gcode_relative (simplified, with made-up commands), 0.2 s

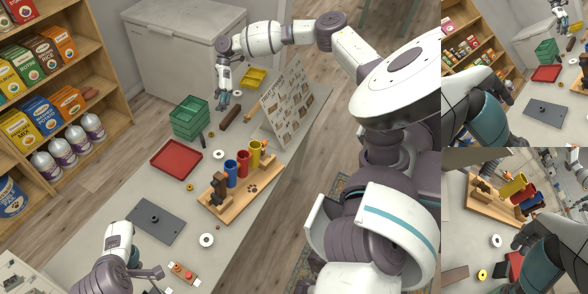R 756 -325 994, 28 30 -91, -69 73 3, 70, tips 21 13 154, 34 103 154, 9 103 155. L 532 430 1153, 14 -14 -98, -77 61 -20, 46, tips 21 -12 153, 21 -103 155, 9 -54 92. Base. Camera 138 541 1907, 38 -53 -76, -84 -53 -6

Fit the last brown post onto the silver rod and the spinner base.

T1 G91 G1 X-2.1 Y-22.1 Z-18.2 A-5.8 B0.0 C10.7 S69.4
